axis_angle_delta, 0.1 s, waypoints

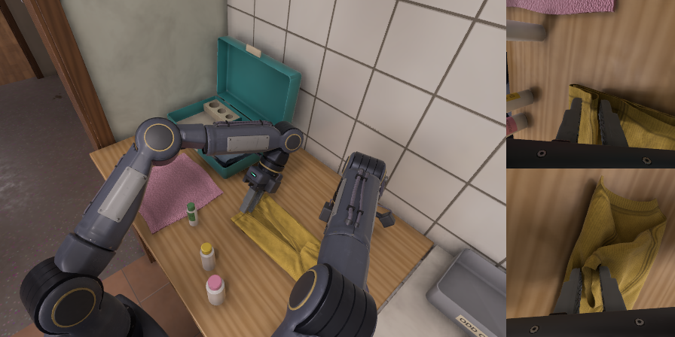R 568 -32 39, -32 -7 -95, -86 -39 32, 20. L 499 190 30, -59 -4 -80, 80 5 -59, 20. Base. Camera 182 -180 670, 47 53 -71, 77 -64 3

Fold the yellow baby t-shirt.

right position: 0.5 0.2 0.0; rotation: -0.25 0.97 0.06 0.8
left position: 0.5 0.1 0.0; rotation: 0.04 -1.00 0.01 1.7
base: 0.0 0.0 0.0
